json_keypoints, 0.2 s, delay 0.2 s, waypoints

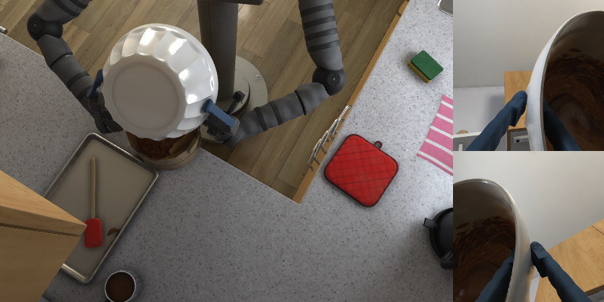R 486 -222 1231, -11 21 97, 2 -98 21, 5. L 533 30 1231, 6 -26 97, -33 -92 -22, 6. Camera 883 115 2120, -26 -2 -97, -10 100 0
{"right": {"points": [498.9, -247.3, 1114.8, 485.8, -210.1, 1228.8, 486.2, -234.5, 1234.1]}, "left": {"points": [526.5, 60.4, 1114.7, 529.0, 18.0, 1227.6, 537.3, 41.5, 1233.4]}}

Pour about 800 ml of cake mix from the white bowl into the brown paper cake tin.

{"right": {"points": [500.0, -246.1, 1123.0, 489.0, -210.9, 1237.6, 489.6, -230.5, 1241.9]}, "left": {"points": [526.5, 56.8, 1124.7, 531.6, 16.1, 1237.9, 538.9, 34.3, 1242.3]}}
